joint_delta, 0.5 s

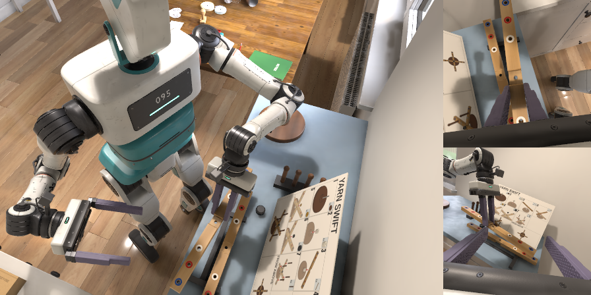R joints -33 7 57 144 -73 79 -63, 309 -264 1049, 75 64 -19, 66 -72 19, 128. L joints 65 21 -67 113 -110 89 8, 396 -37 950, 9 -36 -93, -97 -26 0, 30. Torso joints 383. Base. Camera 660 -315 1810, -40 42 -81, 72 70 1

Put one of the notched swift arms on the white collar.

R499499501500502501499500 L500500500501498500503472 B497500484
